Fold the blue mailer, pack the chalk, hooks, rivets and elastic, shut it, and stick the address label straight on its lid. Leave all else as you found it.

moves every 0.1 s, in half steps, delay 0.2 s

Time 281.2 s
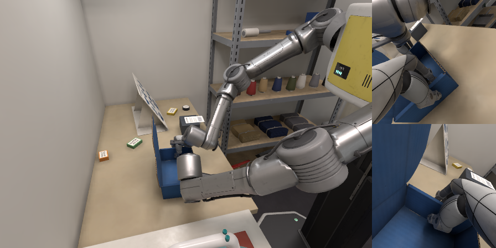C531 R487669452477597504478490597003t517542632i526562635m506560634r489559629e560579478 L503664396493600500500500400003t517461634i525441636m505443634r489445631e563571329

Rt504534482r500496499 Lt506461480
Rt504533482 Lt506461480
R502514499t502518493i498489496m500494498r500498499 Lt506461480
R502510499t500500501i500499500m500499500r500500499 Lt506461480
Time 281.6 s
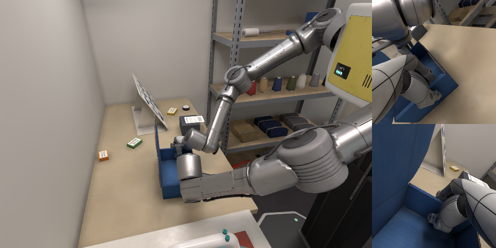C531 R487669452476597508478487597003t517543632i525562635m506561635r489560631e560580475 L503664396493600500500500400003t517461634i525441636m505443634r489445631e563571329

R502504499t500499500i500501500m500501500r500501500e496498491 Lt506461480
R503500501 Lt506461480
R503496501t500500499i500500499m500500499r500501500 Lt506461480
Rt500500499i500500499m500500499r500501500 Lt506461480
R504496500t499495500i500504500m500505500r500506500 Lt506461480
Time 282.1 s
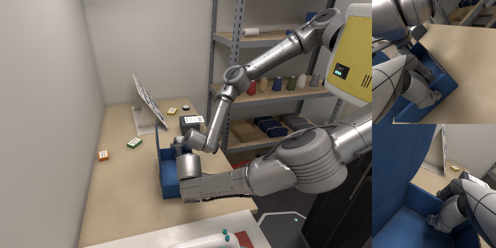C531 R487670452476597508478487597008t517541632i525565635m507563635r489562631e560579476 L503664396494600500500500400003t517461634i525441636m505443634r489445631e563571328

Rt498490501i500507500m500508500r500508500 Lt506461480
Ri500507500r500507500 Lt506461480
Rt499495501i500502500 Lt506461480
Rt500498501 Lt506461480
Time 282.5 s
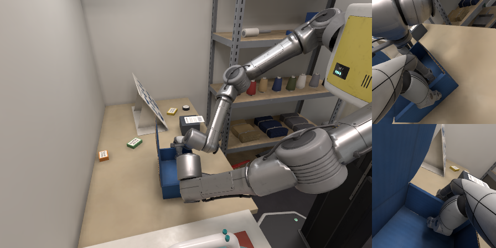C531 R487669451476597508478487597021t516534633i525571635m507570635r488569631e560579476 L503664396493600500500500400003t517461634i525441636m505443634r489445631e563571328

Lt506461480
Rm500499501 Lt506461480
R500500504 Lt506461480
Lt506461480
Lt506461480
Lt506461480
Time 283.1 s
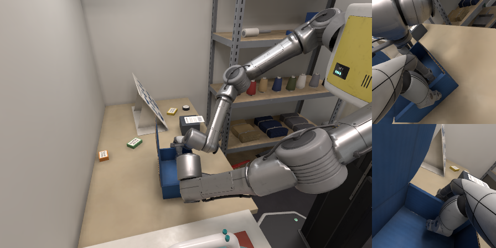C531 R487670452476597508478487597025t515530634i525571635m507571636r488571631e560579476 L503664396493600500500500400003t517461634i525441636m505443634r489445631e563571328

Lt506461480
R503496501 Lt506461480
R503476501 Lt506461480
R503450501 Lt506461480
R502438499 Lt506461480
R500436500e482468520 Lt506461480
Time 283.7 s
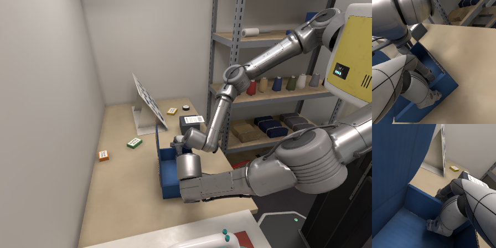C531 R487668452476597508478487597025t515530634i525571635m507571636r488571631e559578478 L503664396493600500500500400003t517461634i525441636m505443634r489445631e563571328

R495446493497506497500e483468505 Lt506461480
R489460483489512494500 Lt506461480
R483474475484516492500 Lt506461480
R482488471481518491500 Lt506461480
